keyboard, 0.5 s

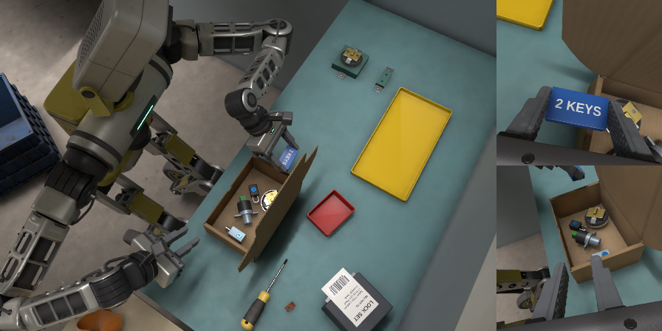R -164 901 226, 55 59 59, 74 0 -68, 26. L 72 972 455, 55 78 -30, -49 1 -87, 61. Base. Camera 1099, -3 91 41, 100 3 0

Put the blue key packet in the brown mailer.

L> a51 r4 s106 i1 e3 j2 x2
